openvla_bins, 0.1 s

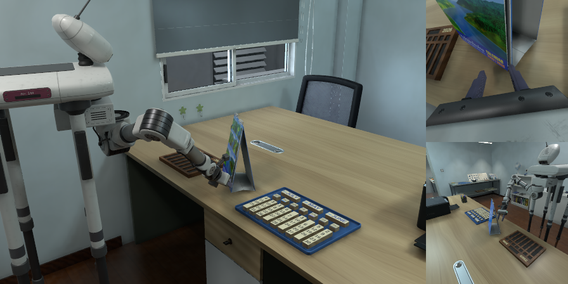R 49 179 1741, 35 38 86, 84 29 -46, 50. Base. Camera 1558, -3 -94 -34

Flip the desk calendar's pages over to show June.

126 128 128 128 128 128 116 128 128 128
